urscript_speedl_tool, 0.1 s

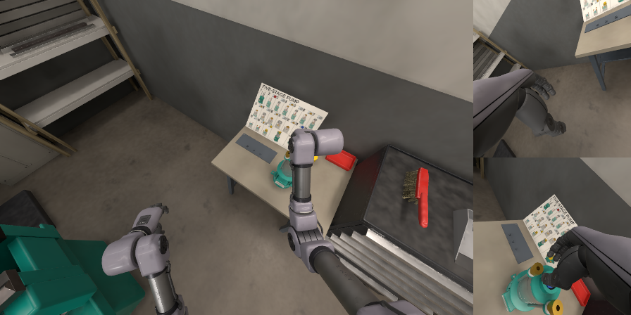R 242 561 358, 0 100 0, 7 0 100, 34, tips 15 22 125, 23 71 126, 5 71 125, -11 40 66, -27 38 59. L -286 659 82, -5 100 -2, 12 -1 -99, 60, tips 15 -10 125, 24 -84 126, 5 -84 125, -14 -85 122, -36 -84 109. Base. Camera 1643, 0 87 49, 100 0 0

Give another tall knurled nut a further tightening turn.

speedl(in_tool([-0.028, 0.014, 0.001, 0.01, -0.06, -0.73]), a=5) # right
rq_move(165) # right
set_thumb([0.000, 0.000, 0.000]) # right
set_index([0.000, 0.000, 0.000]) # right
set_middle([0.000, 0.000, 0.000]) # right
set_ring([0.000, 0.000, 0.000]) # right
set_little([0.000, 0.000, 0.000]) # right
speedl(in_tool([0.000, 0.000, 0.000, 0.00, 0.00, 0.00]), a=5) # left
rq_move(96) # left
set_thumb([0.000, 0.000, 0.000]) # left
set_index([0.000, 0.000, 0.000]) # left
set_middle([0.000, 0.000, 0.000]) # left
set_ring([0.000, 0.000, 0.000]) # left
set_little([0.000, 0.000, 0.000]) # left
set_base([0.000, 0.000, 0.00])
